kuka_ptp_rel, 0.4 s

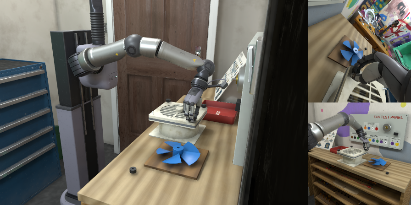R joints 115 0 20 48 -50 -91 127, 597 -179 110, 0 -1 -100, -28 -96 1, 18, tips 13 22 104, 20 52 105, 5 52 106, -9 34 55. Torso joints 701. Base. Camera 803 -1007 463, -38 86 -33, 91 41 0

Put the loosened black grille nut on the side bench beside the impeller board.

PTP_REL {A1 13.55, A2 7.75, A3 -0.44, A4 28.59, A5 -18.93, A6 29.99, A7 -18.49}
GRIP(0.0)
SET_thumb({thumb_x 1.5, thumb_y 13.1, thumb_z -4.5})
SET_index({index_x -1.0, index_y -4.8, index_z -2.2})
SET_middle({middle_x 0.0, middle_y -5.8, middle_z -2.5})
SET_ring({ring_x 0.0, ring_y 0.2, ring_z -3.1})
